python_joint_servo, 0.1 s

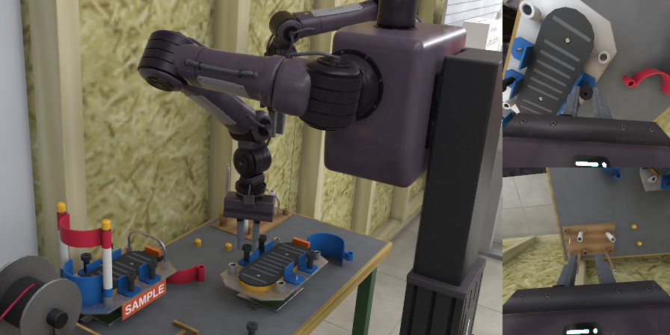R joints 119 56 -122 109 -77 12 140, 468 -271 279, 0 0 -100, 0 100 0, 31. L joints 97 13 -127 115 -55 -9 -58, 335 58 106, 0 0 -100, 91 42 0, 21. Torso joints 780. Base. Camera -336 1147 760, 49 -80 -34, -84 -54 5
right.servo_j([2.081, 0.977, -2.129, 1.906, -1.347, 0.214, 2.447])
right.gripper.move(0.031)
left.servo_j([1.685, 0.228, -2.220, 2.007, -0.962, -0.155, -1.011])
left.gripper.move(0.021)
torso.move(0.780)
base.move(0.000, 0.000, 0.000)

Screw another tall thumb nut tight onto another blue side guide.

right.servo_j([2.079, 0.978, -2.129, 1.907, -1.345, 0.213, 2.447])
left.servo_j([1.688, 0.219, -2.229, 2.008, -0.952, -0.165, -1.516])
left.gripper.move(0.000)
torso.move(0.781)
